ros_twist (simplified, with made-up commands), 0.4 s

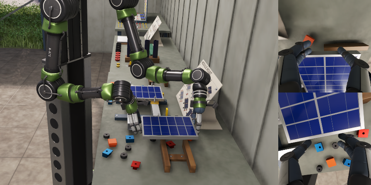R 373 -45 114, 28 19 -94, 47 -88 -4, 71, tips 0 -44 145, 12 44 147, -12 43 147. L 603 111 119, 2 0 -100, 46 -89 1, 70, tips 0 44 146, 12 -43 147, -12 -43 147. Base. Camera 1023 -1111 845, -48 78 -41, 84 54 5

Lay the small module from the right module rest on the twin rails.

right_twist: {linear: {x: -0.188, y: 0.129, z: 0.020}, angular: {x: 0.00, y: 0.00, z: 0.00}}
right_gripper: {position: 0.068}
right_thumb: {thumb_x: 0.000, thumb_y: 0.000, thumb_z: 0.000}
right_index: {index_x: 0.000, index_y: 0.000, index_z: 0.000}
right_middle: {middle_x: 0.000, middle_y: 0.000, middle_z: 0.000}
left_twist: {linear: {x: -0.188, y: 0.125, z: 0.021}, angular: {x: 0.00, y: 0.00, z: 0.00}}
left_gripper: {position: 0.070}
left_thumb: {thumb_x: 0.000, thumb_y: 0.000, thumb_z: 0.000}
left_index: {index_x: 0.000, index_y: 0.000, index_z: 0.000}
left_middle: {middle_x: 0.000, middle_y: -0.002, middle_z: -0.003}
cmd_vel: {linear: {x: 0.000, y: 0.000}, angular: {z: 0.000}}
